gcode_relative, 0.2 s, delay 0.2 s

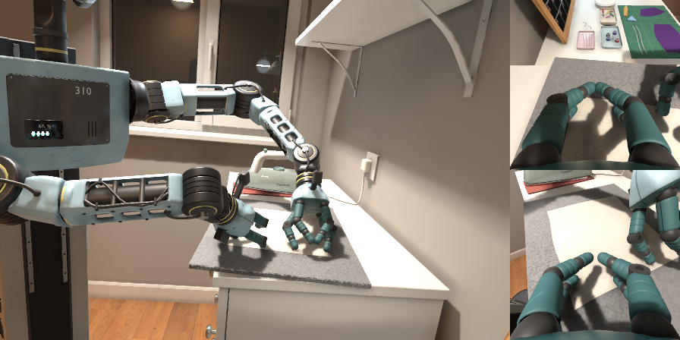R 450 255 898, -20 80 -57, 97 24 0, 4, tips 19 -10 131, 19 11 131, -19 35 131, -19 -33 131. L 567 323 898, 53 -55 -64, -72 -69 0, 0, tips 19 7 132, 19 -6 132, -19 -35 131, -19 35 131. Camera 898 -252 1182, -65 73 -21, 73 68 9

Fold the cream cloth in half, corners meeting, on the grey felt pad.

T1 G91 G1 X0.0 Y0.0 Z0.0 A0.0 B0.0 C0.0 S0.0
T1 M100 (thumb) 0.0 2.9 0.0
T1 M100 (index) 0.0 1.9 0.0
T2 M100 (thumb) 0.0 -7.9 -5.1
T2 M100 (index) 0.0 13.8 -9.1
T2 M100 (middle) 0.0 16.7 -3.7
T2 M100 (ring) 0.0 -17.9 -4.3
